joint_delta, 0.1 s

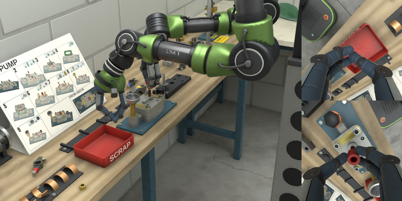R joints -39 1 89 -38 -77 -107, 444 -15 929, 0 0 -100, -86 50 0, 12, tips 0 -14 145, 12 14 146, -12 15 147. L joints 3 -19 112 -26 -62 -137, 394 280 952, 0 0 -100, 77 64 0, 0, tips 0 4 145, 12 -5 146, -12 -5 146. Torso joints 821. Base. Camera -284 1150 1578, 47 -75 -47, -86 -51 -3

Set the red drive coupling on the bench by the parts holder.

R529448549498497509488t500510496i500492497m500490496 L499499501500500501500t500498499i500502499m500502499 B500500500
